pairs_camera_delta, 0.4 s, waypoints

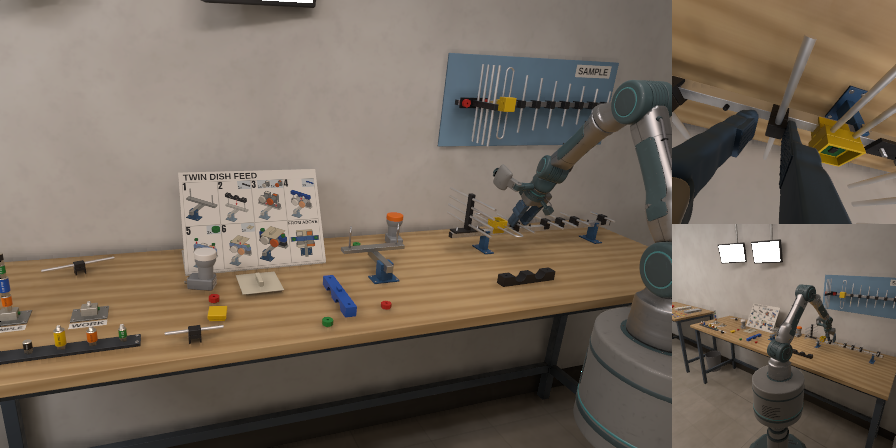R 617 -9 1750, -24 65 72, -94 4 -34, 33. Base. Camera 631, 5 -94 -33

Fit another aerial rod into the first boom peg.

position x=-1 y=-17 z=-11 rotation rx=+0.0 ry=+0.0 rz=-0.1 | base forward=+0 left=+0 turn_left=+0.0
